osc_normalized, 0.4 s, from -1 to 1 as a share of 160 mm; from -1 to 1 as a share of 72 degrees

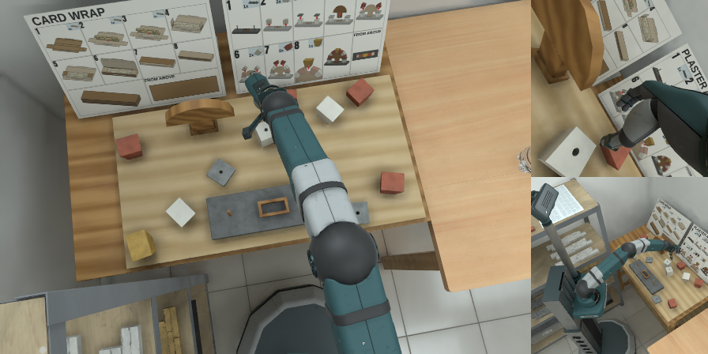R 666 447 101, 11 -10 -99, 68 73 0, 64, tips 15 7 125, 21 87 126, 4 87 125. Base. Camera 270 297 1087, 21 7 -98, 35 -94 1

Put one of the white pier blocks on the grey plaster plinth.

[-0.087, -0.050, 0.008, 0.013, 0.005, -0.014, -0.38, 0.006, -0.011, 0.000, 0.000, 0.006, 0.000, 0.000, 0.000, 0.000, 0.000, 0.000, 0.000]
